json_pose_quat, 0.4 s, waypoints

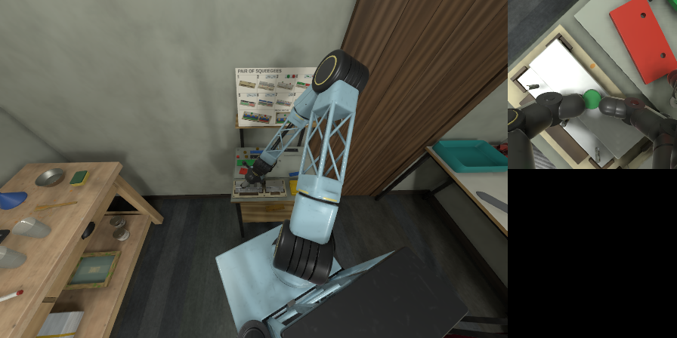R 574 -66 43, 35 14 -93, 35 -94 -1, 14, tips 0 -20 158, 30 95 176, 0 17 160, -30 95 176. Camera 8 170 936, 57 -27 -78, -43 -90 0
{"arm": {"position": [0.574, -0.066, 0.043], "rotation": [0.040, -0.966, -0.175, -0.187], "gripper": 0.014, "thumb": [0.000, -0.020, 0.158], "index": [0.030, 0.095, 0.176], "middle": [0.000, 0.017, 0.160], "ring": [-0.030, 0.095, 0.176]}}

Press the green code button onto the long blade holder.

{"arm": {"position": [0.575, -0.066, 0.040], "rotation": [0.040, -0.966, -0.174, -0.188], "gripper": 0.000, "thumb": [0.000, -0.014, 0.155], "index": [0.030, 0.094, 0.176], "middle": [0.000, 0.008, 0.155]}}
